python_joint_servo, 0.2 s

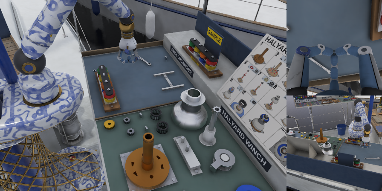R joints 6 34 29 104 -22 46 -93, 503 129 924, 1 0 -100, -60 80 -1, 8, tips 0 -12 131, 11 6 131, -10 6 131. Torso joints 551. Base. Camera 178 -838 1577, 29 69 -66, 92 -38 1
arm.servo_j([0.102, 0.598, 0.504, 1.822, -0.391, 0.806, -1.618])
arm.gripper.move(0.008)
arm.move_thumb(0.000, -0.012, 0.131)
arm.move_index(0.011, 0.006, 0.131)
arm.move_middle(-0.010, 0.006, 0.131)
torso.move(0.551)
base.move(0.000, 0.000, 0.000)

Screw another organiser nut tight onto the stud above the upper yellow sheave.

arm.servo_j([0.224, 0.467, 0.577, 2.017, -0.363, 0.757, -1.777])
arm.gripper.move(0.000)
arm.move_thumb(0.000, -0.001, 0.123)
arm.move_index(-0.004, -0.002, 0.119)
arm.move_middle(0.005, -0.003, 0.119)
